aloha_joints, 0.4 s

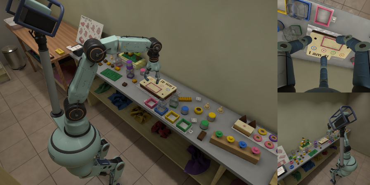R joints 16 15 81 3 74 -96, 481 -137 212, 0 0 -100, 18 98 0, 61, tips 0 -38 146, 34 20 146, -33 19 146. Torso joints 215. Base. Camera -217 -859 1001, 46 58 -67, 76 -65 -5
[0.286, 0.266, 1.414, 0.050, 1.291, -1.684, 0.43, 0.000, -0.038, 0.146, 0.034, 0.020, 0.146, -0.033, 0.019, 0.146, 0.215, 0.000, 0.000, 0.000]

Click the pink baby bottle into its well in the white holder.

[0.286, 0.265, 1.414, 0.049, 1.291, -1.683, 0.43, 0.000, -0.039, 0.146, 0.034, 0.020, 0.146, -0.034, 0.020, 0.146, 0.215, 0.017, 0.064, -0.001]
